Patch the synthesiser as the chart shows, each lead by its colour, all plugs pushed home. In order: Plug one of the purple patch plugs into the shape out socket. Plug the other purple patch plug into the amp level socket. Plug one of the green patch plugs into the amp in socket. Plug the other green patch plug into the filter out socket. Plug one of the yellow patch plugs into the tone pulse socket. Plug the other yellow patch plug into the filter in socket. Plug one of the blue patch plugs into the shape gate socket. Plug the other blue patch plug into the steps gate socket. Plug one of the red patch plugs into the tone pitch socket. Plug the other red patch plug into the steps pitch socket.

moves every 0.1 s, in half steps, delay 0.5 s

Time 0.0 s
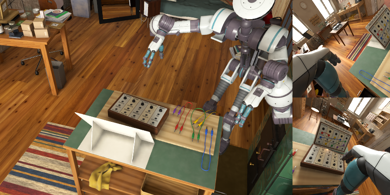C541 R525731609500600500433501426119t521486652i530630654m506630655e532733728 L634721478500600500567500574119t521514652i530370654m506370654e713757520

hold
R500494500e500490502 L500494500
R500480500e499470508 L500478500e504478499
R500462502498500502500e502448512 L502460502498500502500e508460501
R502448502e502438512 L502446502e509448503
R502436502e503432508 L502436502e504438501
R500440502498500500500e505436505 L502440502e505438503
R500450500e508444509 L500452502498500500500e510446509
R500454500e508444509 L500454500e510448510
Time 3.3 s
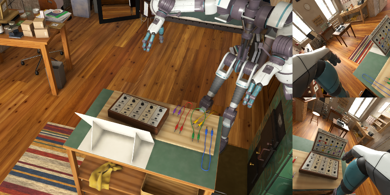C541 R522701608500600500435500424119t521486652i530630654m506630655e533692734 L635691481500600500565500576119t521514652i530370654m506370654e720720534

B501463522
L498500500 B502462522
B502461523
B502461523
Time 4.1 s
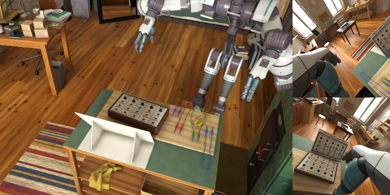C541 R509701606500600500444500417119t521486652i530630654m506630655e506692732 L635691493500600500556500583119t521514652i530370654m506370654e714720554

B501464521
B501466520
B501468519
B501471518
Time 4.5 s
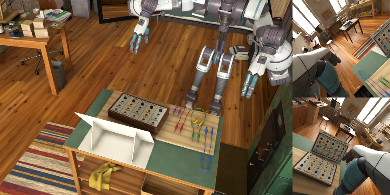C541 R501701603500600500450500413119t521486652i530630654m506630655e489692729 L635691500500600500550500587119t521514652i530370654m506370654e710720566

B501474516
B501477514
B501480512
B500483510
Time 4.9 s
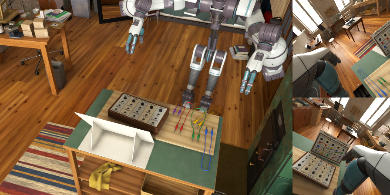C541 R494702601500600500456500410119t521486652i530630654m506630655e475692726 L634691506500600500544500590119t521514652i530370654m506370654e705720577

B500487507
B500491505
B500494503
hold
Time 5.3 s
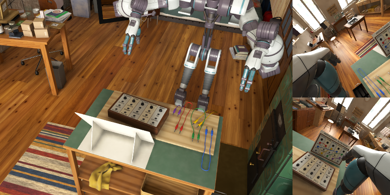C541 R489701599500600500460500408119t521486652i530630654m506630655e464692723 L634691510500600500540500592119t521514652i530370654m506370654e701720585

hold
hold
hold
hold
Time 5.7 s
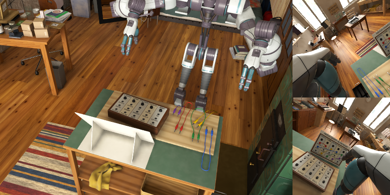C541 R487701598500600500462500408119t521486652i530630654m506630655e458692721 L633690512500600500538500592119t521514652i530370654m506370654e698720589

hold
hold
Ri498500500m500484500
Ri495500500m500452488
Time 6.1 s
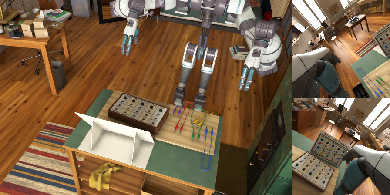C541 R487701598500600500462500408119t521486652i530630654m506630655e458692721 L634691512500600500538500592119t521514652i530370654m506370654e698720589

Ri493500499m502432459
Ri494500499m503446442
Rm503475455
hold
Rm500499494
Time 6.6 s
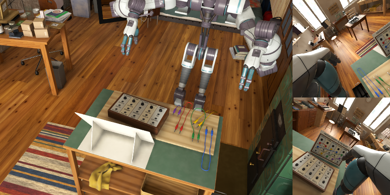C541 R487701598500600500462500408119t521486652i529630654m506626655e458692721 L633691512500600500538500592119t521514652i530370654m506370654e698720589

hold
hold
hold
hold
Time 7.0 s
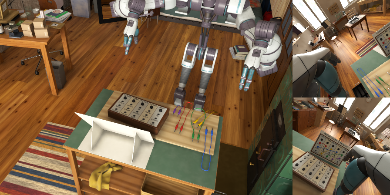C541 R487701598500600500462500408085t521486652i522629653m508555599e458692721 L633691512500600500538500592119t521514652i530370654m506370654e698720589

hold
R502500500
R506502499499500496500
R511506496499500492500
R517508493496498489500
R525510492495498485500e499504506
R531510493494500479500e499502508
R537512492494500475500e500506510
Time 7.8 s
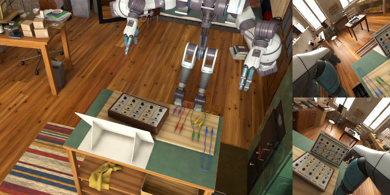C541 R487701598500600500462500408085t521486652i522629653m508554593e458692721 L633691512500600500538500592119t521514652i530370654m506370654e698720589

R543512491493500471500e502510510
R549512490494500466500e502512512
R553508489493502461500e502514512
R557504488492502455500e501512516
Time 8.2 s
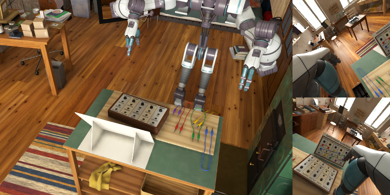C541 R491703597508600498463501407085t521486652i522629653m508554593e458693722 L633691512500600500538500592119t521514652i530370654m506370654e698720589

R559502488494504450500e499512518
R559492490493506446500e501514518
R557486490494508440500e501518520
R555478491495512436500e502518522
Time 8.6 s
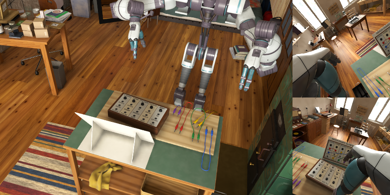C541 R501705594528596494463505407085t521486652i522629653m508554593e458694723 L633691512500600500538500592119t521514652i530370654m506370654e698719589

R547470490499514431500e504518522
R539462489500516427500e504516524
R526458487501518423500e502516526
R512456486504522418500e504518526
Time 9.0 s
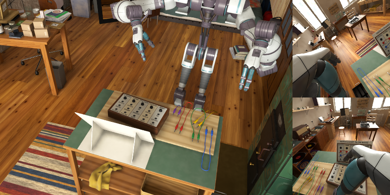C541 R515704591559580488463513408085t521486652i522629653m508554593e458697726 L633690512500600500538500592119t521514652i530370654m506370654e698720589

R493452481508524415500e504518526
R474452480510526413500e505516528
R454460479511528411500e505516530
R434464479513532407500e503514530
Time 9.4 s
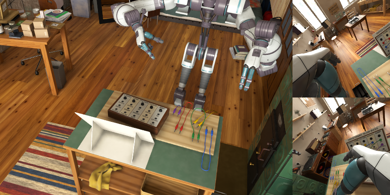C541 R527697589587544479464529411085t521486652i522629653m508554593e459701730 L633690512500600500538500592119t521514652i530370654m506370654e698719589

R415470478515534406500e503510530
R402482482515534408500e503508530
R393484490512534413500e501500530
R392490498513532419500
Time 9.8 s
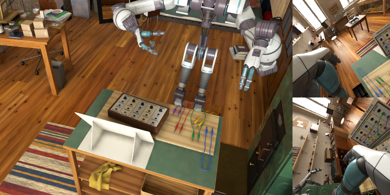C541 R526684584593489464474552418085t521486652i522629653m508554593e459704736 L633690512500600500538500592119t521514652i530370654m506370654e698719589

R397490505512532427500
R409482513510530438500e496478527
R420482520509526446500e496476527
R429482522510524450500e496470525
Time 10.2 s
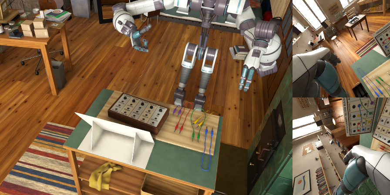C541 R508676579557442442497569428085t521486652i522629653m508554593e460706742 L633690512500600500538500592119t521514652i530370654m506370654e698720589

R437478525510522454500e494464525
R448482527513520459500e494464523
R454494528516520461500e494466525
R458500529516520461500e497468519
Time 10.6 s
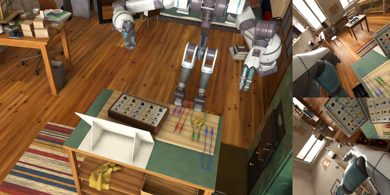C541 R484672580507429430519570431085t521486652i522629653m508554593e460703748 L633690512500600500538500592119t521514652i530370654m506370654e698720589

R458512529517520459500e497470521
R458536529521520456500e499478516
R458548527525520453500e500486510
R460558525526522449500e500494502
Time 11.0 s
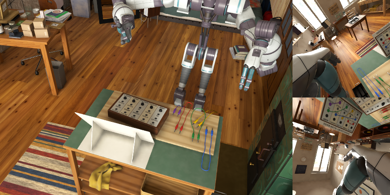C541 R469669585473438426531567432085t521486652i522629653m508554593e459696753 L633691512500600500538500592119t521514652i530370654m506370654e698720589

R459574523525526443500e501508492
R461586523524528437500e501518484
R467596522525530431500e501528482
R475598518524532427500e503540471
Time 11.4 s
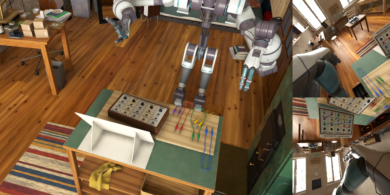C541 R459673592446460426541564435085t521486652i522629653m508554593e458690758 L634691512500600501538499592119t521514652i530370654m506370654e698720589

R483600517524536423500e506552463
R494598515521536421500e509560460
R506590513520536424500e511562460
R514576512519534430500e512558462
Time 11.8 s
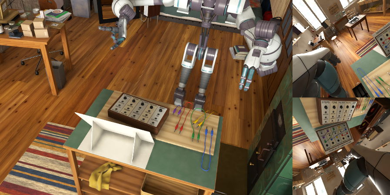C541 R450690598425500434555555437085t521486652i522629653m508554593e458691758 L634691512500600500538500592119t521514652i530370654m506370654e698720589

R518564511516530438500e514554465
R522554510515526445500e515550469
R524546510516522449500e515544471
R526542510514520453500e514542473
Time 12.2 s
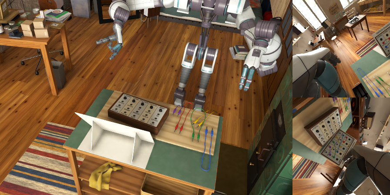C541 R447714603426551457563531429085t521486652i522629653m508554593e460700751 L633691512500600500538500592119t521514652i530370654m506370654e698719589

R524534508513518457500e514538477
R523530506514516463500e513532480
R519520507511514468500e511526482
R519520507509510472500e512524486
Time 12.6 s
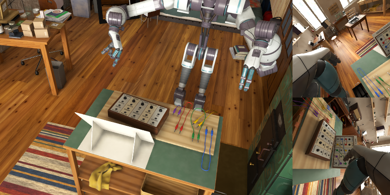C541 R452729607452585478556511418085t521486652i522629653m508554593e462712744 L633690512500600500538500592119t521514652i530370654m506370654e698719589

R515516506509508478500e510520488
R513508504507506483500e508514488
R511512504506504487500e505512493
R506506501503502493500e503508495
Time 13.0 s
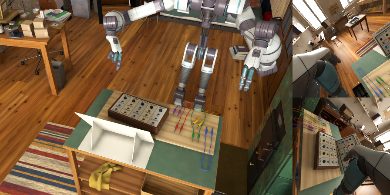C541 R458738609479597492547502412085t521486652i522629653m508554593e465720740 L633690512500600500538500592119t521514652i530370654m506370654e698720589

R502500500502502498500
R500498500
R500502502
hold
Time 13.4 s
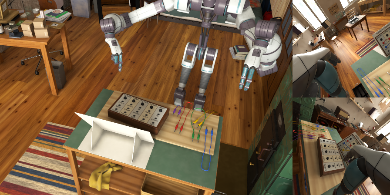C541 R462741611496600498541500409085t521486652i522629653m508554593e467724737 L633690512500600500538500592119t521514652i530370654m506370654e698719589

hold
hold
hold
hold
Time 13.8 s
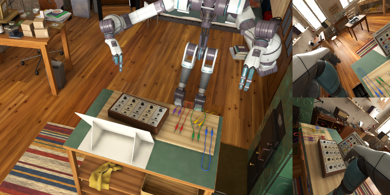C541 R463742611500600500540500408085t521486652i522629653m508554593e468725737 L633690512500600500538500592119t521514652i530370654m506370654e698719589

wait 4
R504500499i500498501 L498502498
R521502494502504498500t500504501i500489502 L487516494500506498500e512496502
R544506486501512496500t500507502i500486502 L472532489497512496500e521492503
R571512478503528491500t500509501i500486501 L454552481495526493500e509502503
R589514473504544487500t500510501i500489500 L437566478494540489500
R596518470503554483500t500511500i500491500 L429578475492550487500
